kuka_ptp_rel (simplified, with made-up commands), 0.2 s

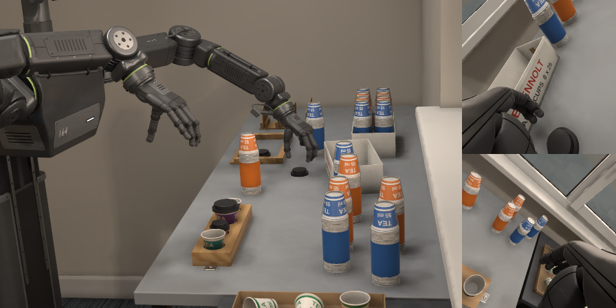R joints 136 58 -121 127 -101 69 -110, 471 -203 275, 0 0 -100, 100 0 0, 81, tips 13 -10 103, 18 89 104, 3 90 105, -11 90 102, -24 88 86. L joints 98 75 -122 90 96 -29 -6, 530 426 52, -1 0 -100, -96 29 1, 54, tips 12 -6 104, 20 -72 105, 6 -72 105, -8 -34 56, -18 -33 50. Torso joints 687. Base. Camera 1116 -1492 653, -36 89 -28, 93 36 -7

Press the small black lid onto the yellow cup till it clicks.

L: PTP_REL {A1 -2.23, A2 -0.94, A3 -0.12, A4 -1.15, A5 0.60, A6 2.24, A7 -0.64}
L: GRIP(52.1)
L: SET_thumb({thumb_x 0.0, thumb_y -2.0, thumb_z 0.0})
L: SET_index({index_x 0.0, index_y 2.1, index_z 0.0})
L: SET_middle({middle_x 0.0, middle_y 1.6, middle_z 0.0})
